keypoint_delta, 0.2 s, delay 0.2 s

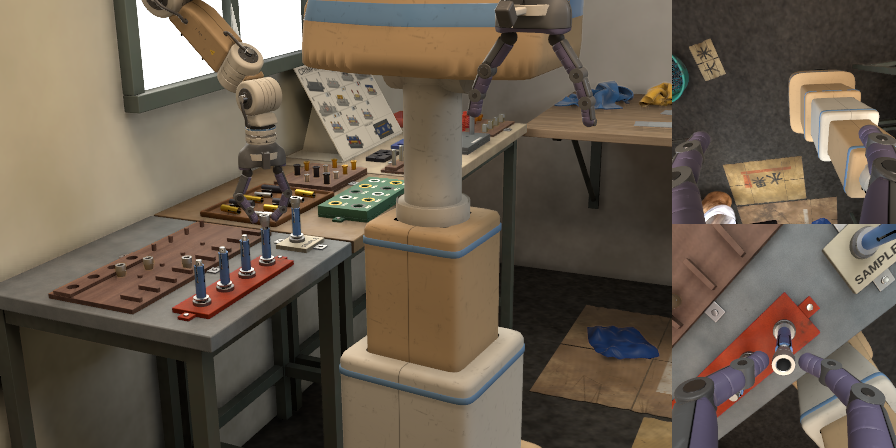R -159 539 1773, -1 100 1, 95 1 30, 25, tips 0 -21 146, 0 21 147. L 231 226 1148, 0 100 0, -84 0 54, 126, tips 0 75 146, 0 -74 147. Base. Camera 641, -1 30 95, 100 3 0

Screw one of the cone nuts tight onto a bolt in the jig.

R499500500526501472476500528t500500500i500500500 L500500500 B500500500
